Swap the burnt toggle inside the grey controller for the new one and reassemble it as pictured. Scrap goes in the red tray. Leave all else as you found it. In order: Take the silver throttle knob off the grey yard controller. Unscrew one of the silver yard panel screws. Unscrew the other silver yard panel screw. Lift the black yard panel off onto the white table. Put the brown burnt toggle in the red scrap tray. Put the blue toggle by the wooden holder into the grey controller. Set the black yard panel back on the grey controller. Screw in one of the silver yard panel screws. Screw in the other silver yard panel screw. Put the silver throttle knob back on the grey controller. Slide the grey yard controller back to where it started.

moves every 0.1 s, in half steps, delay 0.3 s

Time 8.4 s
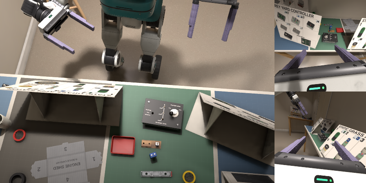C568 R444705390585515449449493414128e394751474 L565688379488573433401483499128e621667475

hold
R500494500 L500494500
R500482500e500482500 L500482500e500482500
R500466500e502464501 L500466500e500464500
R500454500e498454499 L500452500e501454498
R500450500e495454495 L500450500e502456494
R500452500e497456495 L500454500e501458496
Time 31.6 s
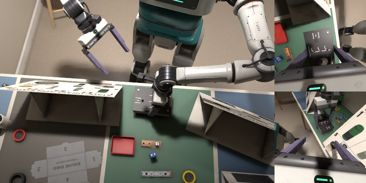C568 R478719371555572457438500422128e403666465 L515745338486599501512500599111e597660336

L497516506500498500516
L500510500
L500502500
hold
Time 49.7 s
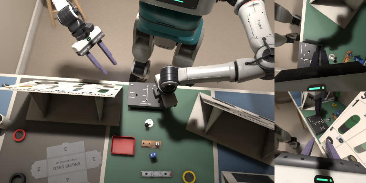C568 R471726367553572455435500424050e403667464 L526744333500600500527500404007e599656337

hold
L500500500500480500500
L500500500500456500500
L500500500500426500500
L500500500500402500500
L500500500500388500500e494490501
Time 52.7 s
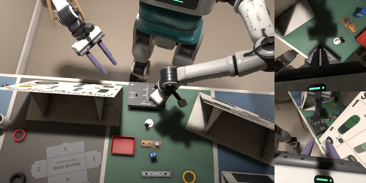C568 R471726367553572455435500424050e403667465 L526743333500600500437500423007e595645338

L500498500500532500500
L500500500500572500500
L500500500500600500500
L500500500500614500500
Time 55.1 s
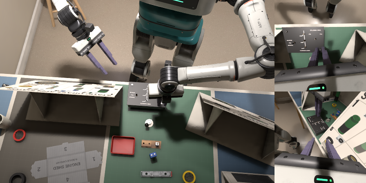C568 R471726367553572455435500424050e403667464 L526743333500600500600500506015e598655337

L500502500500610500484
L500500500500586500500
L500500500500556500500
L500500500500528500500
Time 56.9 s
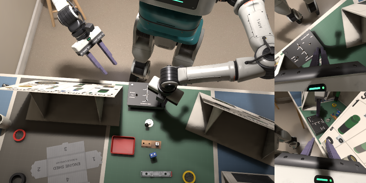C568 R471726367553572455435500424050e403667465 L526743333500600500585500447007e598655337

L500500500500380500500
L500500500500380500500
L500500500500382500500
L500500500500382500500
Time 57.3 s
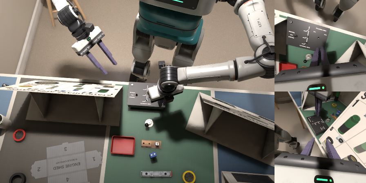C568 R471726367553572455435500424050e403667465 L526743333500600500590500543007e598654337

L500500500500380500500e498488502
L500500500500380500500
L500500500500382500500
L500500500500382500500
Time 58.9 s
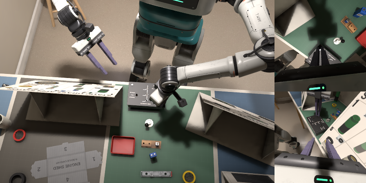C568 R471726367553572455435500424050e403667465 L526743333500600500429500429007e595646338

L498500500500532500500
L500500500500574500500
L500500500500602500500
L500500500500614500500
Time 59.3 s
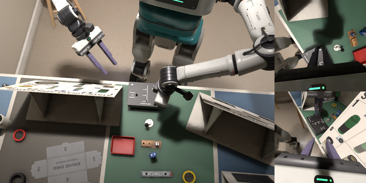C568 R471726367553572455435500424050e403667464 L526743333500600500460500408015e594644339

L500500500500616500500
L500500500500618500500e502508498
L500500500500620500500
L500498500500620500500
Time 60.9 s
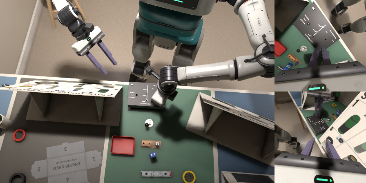C568 R471726367553572455435500424050e403667464 L526743333500600500558500582015e597653337

L500500500500620498500e498502500
L500500500500618500500
L500500500500618500500
L500500500500616500500
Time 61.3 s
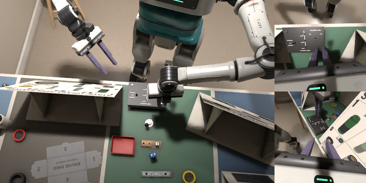C568 R471726367553572455435500424050e403667464 L526743334500600500600500494015e598655337

L500500500500610500484e500500500
L500500500500586500500
L500500500500558500500
L500500500500528500500
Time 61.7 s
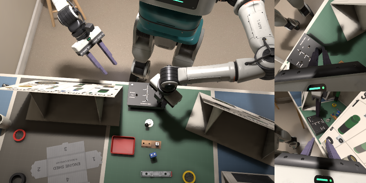C568 R471726367553572455435500424050e403667465 L526743334500600500567500426015e599656337

L500500500500508500500
hold
L500500500
hold
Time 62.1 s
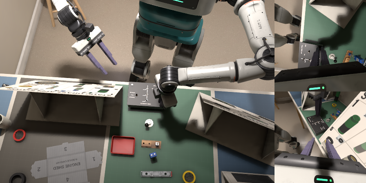C568 R471726367553572455435500424050e403667465 L526743333500600500527500404007e599656337

hold
L500500500500480500500
L500500500500456500500
L500500500500426500500
L500500500500402500500
L500500500500388500500e494488501
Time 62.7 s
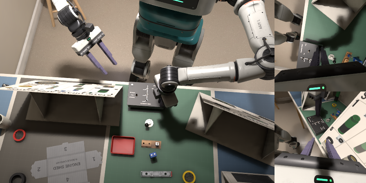C568 R471726367553572455435500424050e403667465 L526743333500600500537500407007e599656337

L500500500500382500500
L500500500500380500500
L500500500500382500500
L500500500500382500500
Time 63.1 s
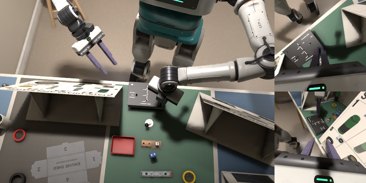C568 R471726367553572455435500424050e403667464 L526743333500600500585500447007e598655337

L500500500500380500500e496490501
L500500500500380500500
L500500500500382500500
L498500500500382500500
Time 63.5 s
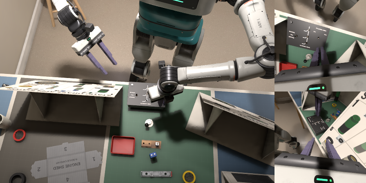C568 R471726367553572455435500424050e403667464 L526743333500600500590500543007e598654337

L498500500500380500500
L498500500500380500500e498488502
L500500500500382500500
L500500500498382500500
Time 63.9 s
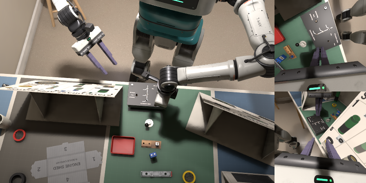C568 R471726367553572455435500424050e403667465 L526743333501600500522500598007e597653337

L500500500498380500500
L498500500500380500500e496490501
L500500500500382500500
L500500500500382500500
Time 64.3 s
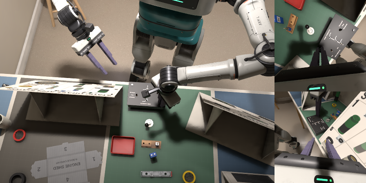C568 R471726367553572455435500424050e403667465 L526743333500600500447500585007e597651337

L500500500500380500500e495484503
L500500500500380500500
L500500500500382500500
L500500500500384500500
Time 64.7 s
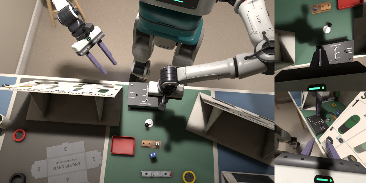C568 R471726367553572455435500424050e403667465 L526743333500600500401500511007e596649338

L500500500500390500510
L500500500500414498509
L500502500500446498500
L500502500500490500500
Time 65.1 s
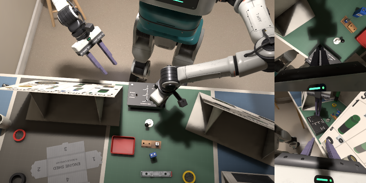C568 R471726367553572455435500424050e403667465 L526743333499600500437500423007e595646338

L500502500500532500500
L500500500500572500500e502506498
L500498500500600500500
L500500500500614500500
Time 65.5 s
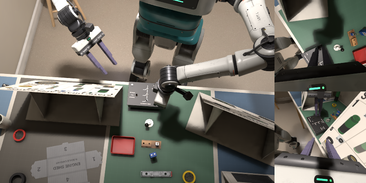C568 R471726367553572455435500424050e403667464 L526743333500600500459500409016e594645338

L500500500500618500500
L500500500500620500500e504508499
L500500500500620500500
L500500500500618500500
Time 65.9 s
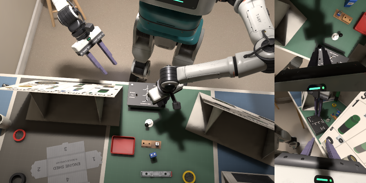C568 R471726367553572455435500424050e403667465 L526743334500600500408500461016e595647338

L500500500500618500500
L500500500500620500500e504508499
L500500498500620500500
L500500500500618500500
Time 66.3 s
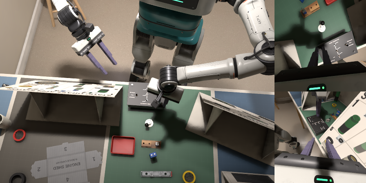C568 R471726367553572455435500424050e403667465 L526743334500600500412500548016e596649338

L500500500502618500500
L500500500502620500500e504506499
L500500500500620500500
L500502500500618500500
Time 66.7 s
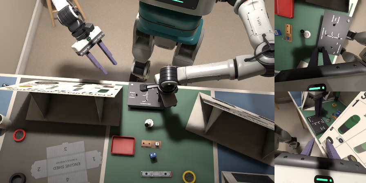C568 R471726367553572455435500424050e403667465 L526743334500600500483500598016e597652337

L500502500500618500500
L500500500500620500500e502502500
L500498500500620500500
L500498500500618500500
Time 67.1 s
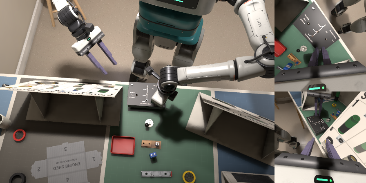C568 R471726367553572455435500424050e403667464 L526743333500600500558500582016e598654337

L500500500500618500500
L500502500500620500500e498500500
L500502500500620500500
L500500500500616500500
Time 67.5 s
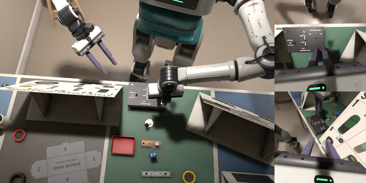C568 R471726367553572455435500424050e403667465 L526743333500600500600500495016e598655337

L500500500500608500484
L500500500500586500500
L500500500500558500500
L500500500500528500500
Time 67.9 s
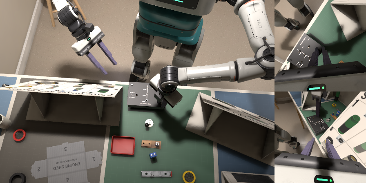C568 R471726367553572455435500424050e403667465 L526743334500600500559500420016e599656337

hold
hold
L500500500498500500500
hold
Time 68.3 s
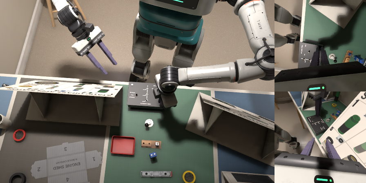C568 R471726367553572455435500424050e403667464 L526743333500600500527500404007e599657337

L500500500500500500500
hold
hold
L500500500500480500500
L500500500500456500500
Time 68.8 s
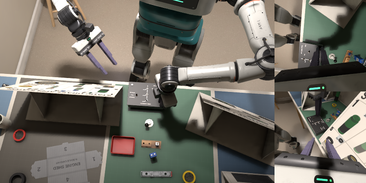C568 R471726367553572455435500424050e403667464 L526743333500600500527500404007e599657337

L500500500500426500500e494490501
L500500500500402500500
L500500500500388500500
L500500500500382500500
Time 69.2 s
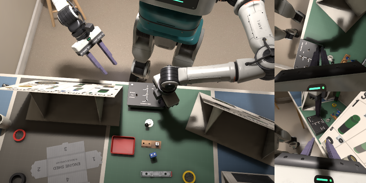C568 R471726367553572455435500424050e403667464 L526743333500600500548500412007e599657337

L500500500500380500500
L500500500500382500500e496490501
L500500500500382500500
L500500500500380500500
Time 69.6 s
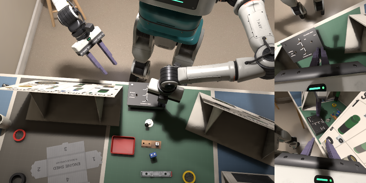C568 R471726367553572455435500424050e403667465 L526743333500600500598500478007e598655337

L500500500500380500500
L500500500500382500500
L500500500500382500500e496486501
L500500500500380502500
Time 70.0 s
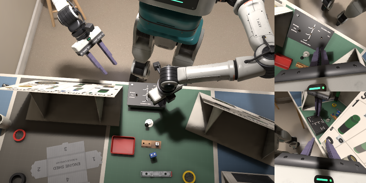C568 R471726367553572455435500424050e403667465 L526743333500600500585500553007e598654337

L500500500500380500500
L500500500500382500500
L500500500500382500500
L500500500500380500500
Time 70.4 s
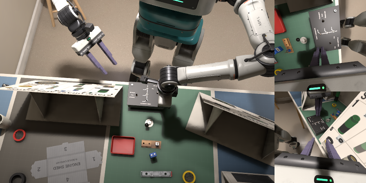C568 R471726367553572455435500424050e403667465 L526743333500600500500500600007e597652337

L500500500500380500500e493484503
L500498500500382500500
L500498500500382500500
L500500500500380500500
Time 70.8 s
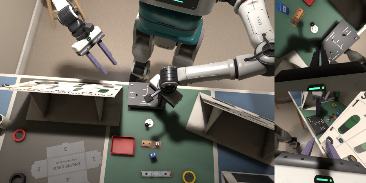C568 R471726367553572455435500424050e403667465 L526743333500600501421500562007e597651337

L500500500500380500500
L500500500500382500500
L500500500500384498500e489486502
L500500500500390498500
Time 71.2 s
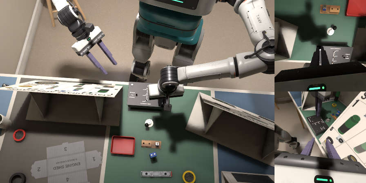C568 R471726367553572455435500424050e403667465 L526743333500600500403500477007e596648338

L498500500500414500500
L500500500500442500500
L500500500500472500500
L500500500500492500500
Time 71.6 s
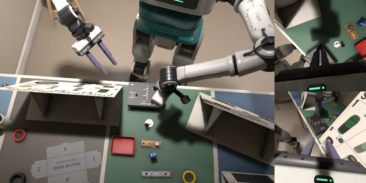C568 R471726367553572455435500424050e403667465 L526743333500600500452500413007e595645338

hold
hold
L500500500500500500512
hold
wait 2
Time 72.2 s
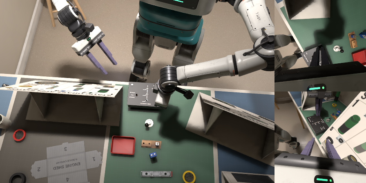C568 R471726367553572455435500424050e403667464 L526743333500600500469500405007e594645339

hold
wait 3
L500492500500524500500
L500484500500550500500
L500478500500576500500
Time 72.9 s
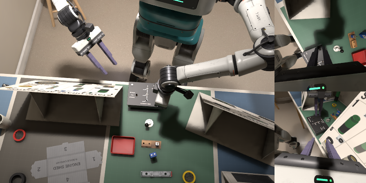C568 R471726367553572455435500424050e403667464 L526743333500600500469500405019e594645338

L498474502500594500500e508496501
L493476505500604500500e500494502
L489480508500608500500
L482488511500610500500
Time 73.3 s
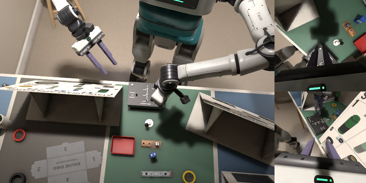C568 R471726367553572455435500424050e403667464 L526739333500600500431500427019e596645339

L477494515500610500500
L475498518500610500500
L474500520500610500500
L472502520500610500500
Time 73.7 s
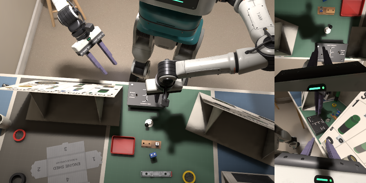C568 R471726367553572455435500424050e403667465 L523735335500600500400500500019e595645339

L473500518500610500500e476506500
L472500520500610500500e478506500
L472500520500608500500e476512500
L472500520500608500500e478512500
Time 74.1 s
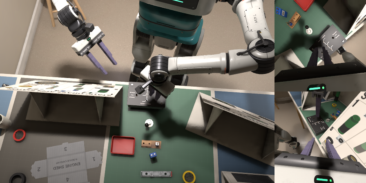C568 R471726367553572455435500424050e403667465 L518735339500600500425500567019e590648338

L473500518500610500500e475508502
L474500520502610500500e475510502
L472500520502610500500e477512502
L472500520500610500500e473512504
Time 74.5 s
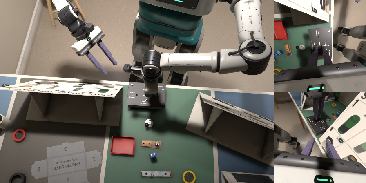C568 R471726367553572455435500424050e403667464 L512735343500600500498500600019e584650338

L472500520500610500500e475510504
L473500518500608502500e477508504
L475500518500608500500
L472500520500610500500
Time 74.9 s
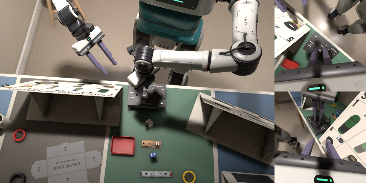C568 R471726367553572455435500424050e403667464 L506735348501600500573500569019e579652339

L472500520500610500500
L474500520500610500500
L475500518500608500500
L479506515500604500500
